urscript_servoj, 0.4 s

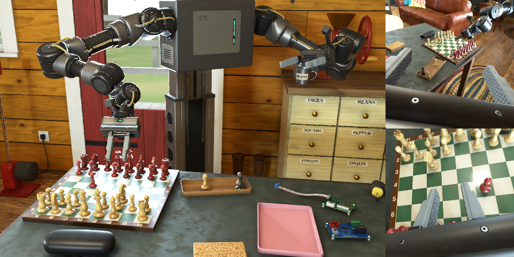R joints 17 75 -36 122 -44 -62 -50, 477 -522 99, 64 -36 -68, -50 -87 -1, 34. L joints 51 38 -34 109 -55 20 -122, 518 77 330, 5 -98 -17, -99 -3 -12, 110. Torso joints 757. Camera 1528 -791 534, -85 42 -31, 44 90 0
servoj([0.2946, 1.3058, -0.6301, 2.1355, -0.7758, -1.0859, -0.8658]) # right
rq_move(176) # right
servoj([0.8895, 0.6652, -0.5970, 1.8979, -0.9570, 0.3406, -2.1257]) # left
rq_move(0) # left
set_torso([0.757])

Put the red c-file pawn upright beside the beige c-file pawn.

servoj([0.1398, 1.4499, -0.6702, 2.0698, -0.4625, -0.9961, -0.9542]) # right
servoj([0.8897, 0.6654, -0.5973, 1.8970, -0.9573, 0.3409, -2.1261]) # left
